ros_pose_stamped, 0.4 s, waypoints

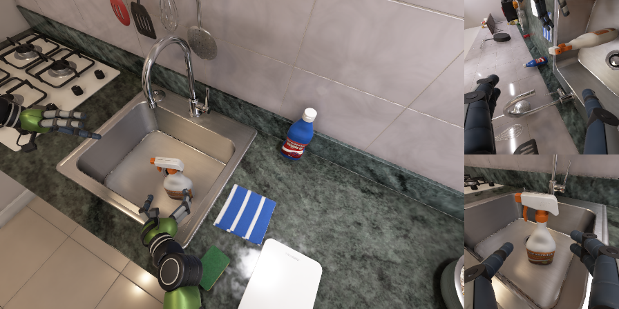R 565 216 53, 81 47 -36, 54 -84 11, 90, tips 0 -54 145, 12 53 147, -12 53 146. L 584 464 200, 48 -84 -26, 17 38 -91, 126, tips 0 75 145, 12 -74 146, -12 -74 147. Camera 427 -45 694, 49 22 -85, 48 -87 5
right_pose: {position: {x: 0.5650, y: 0.2165, z: 0.0530}, orientation: {x: -0.781, y: -0.262, z: -0.555, w: 0.116}}
right_gripper: {position: 0.0899}
right_thumb: {thumb_x: 0.0000, thumb_y: -0.0542, thumb_z: 0.1451}
right_index: {index_x: 0.0115, index_y: 0.0527, index_z: 0.1466}
right_middle: {middle_x: -0.0115, middle_y: 0.0530, middle_z: 0.1465}
left_pose: {position: {x: 0.5837, y: 0.4635, z: 0.1995}, orientation: {x: -0.070, y: 0.789, z: -0.553, w: 0.257}}
left_gripper: {position: 0.1261}
left_thumb: {thumb_x: 0.0000, thumb_y: 0.0752, thumb_z: 0.1454}
left_index: {index_x: 0.0115, index_y: -0.0740, index_z: 0.1464}
left_middle: {middle_x: -0.0115, middle_y: -0.0740, middle_z: 0.1465}

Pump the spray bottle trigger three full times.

right_pose: {position: {x: 0.5488, y: 0.2072, z: 0.0633}, orientation: {x: -0.779, y: -0.262, z: -0.557, w: 0.116}}
right_gripper: {position: 0.0901}
right_thumb: {thumb_x: 0.0000, thumb_y: -0.0547, thumb_z: 0.1450}
right_index: {index_x: 0.0115, index_y: 0.0532, index_z: 0.1464}
right_middle: {middle_x: -0.0115, middle_y: 0.0536, middle_z: 0.1461}
left_pose: {position: {x: 0.5846, y: 0.4640, z: 0.1989}, orientation: {x: -0.071, y: 0.789, z: -0.553, w: 0.257}}
left_index: {index_x: 0.0115, index_y: -0.0740, index_z: 0.1462}
